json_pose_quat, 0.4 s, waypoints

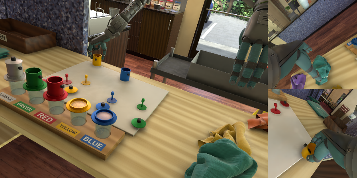R 207 -452 59, -1 0 -100, 49 -87 -1, 44, tips 15 16 124, 24 75 126, 6 74 125, -10 40 63. L 596 207 323, 0 0 -100, -100 0 0, 96, tips 15 12 123, 21 -106 124, 4 -106 125, -13 -107 122. Camera 1085 153 471, -81 -32 -49, -44 88 15
{"right": {"position": [0.207, -0.452, 0.059], "rotation": [0.003, -0.967, -0.253, 0.004], "gripper": 0.044, "thumb": [0.015, 0.016, 0.124], "index": [0.024, 0.075, 0.126], "middle": [0.006, 0.074, 0.125], "ring": [-0.010, 0.040, 0.063]}, "left": {"position": [0.596, 0.207, 0.323], "rotation": [0.000, 0.707, -0.707, 0.000], "gripper": 0.096, "thumb": [0.015, 0.012, 0.123], "index": [0.021, -0.106, 0.124], "middle": [0.004, -0.106, 0.125], "ring": [-0.013, -0.107, 0.122]}}

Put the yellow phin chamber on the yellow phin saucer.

{"right": {"position": [0.227, -0.442, 0.084], "rotation": [0.003, -0.962, -0.274, 0.004], "gripper": 0.029, "thumb": [0.016, 0.030, 0.122], "index": [0.023, 0.067, 0.124], "middle": [0.006, 0.067, 0.123], "ring": [-0.010, 0.040, 0.060]}, "left": {"position": [0.596, 0.206, 0.323]}}
